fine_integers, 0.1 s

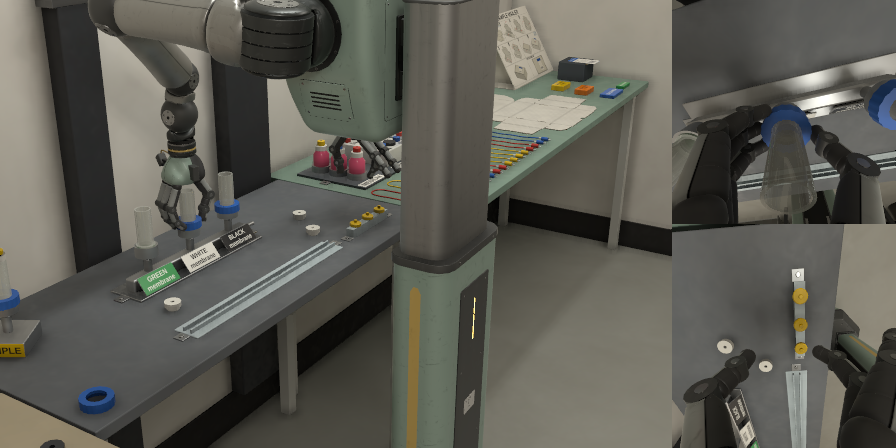R 314 -384 140, -2 0 -100, -100 0 2, 66, tips 0 -43 145, 23 103 129, 0 41 146, -23 102 129. L 500 10 109, 0 0 -100, -31 -95 -1, 51, tips 0 38 145, 23 -23 146, 0 -31 147, -23 -22 146. Base. Camera -738 1305 806, 51 -77 -38, -84 -55 -1
31417,-38394,14001,22147,-22134,-257,6590,0,-4281,14496,2303,10302,12870,0,4079,14610,-2303,10227,12911,50010,1013,10904,-30982,4882,-49,5088,0,3755,14490,2303,-2286,14595,0,-3103,14686,-2303,-2249,14583,0,0,0

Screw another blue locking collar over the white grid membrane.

31391,-38350,13910,22134,-22119,-248,6570,0,-4221,14494,2303,10323,12839,0,4114,14612,-2303,10234,12903,50229,918,11135,-29007,11949,-103,3597,0,1582,14006,2303,-1421,14398,0,-1149,14256,-2303,-1459,14382,9,-7,-1
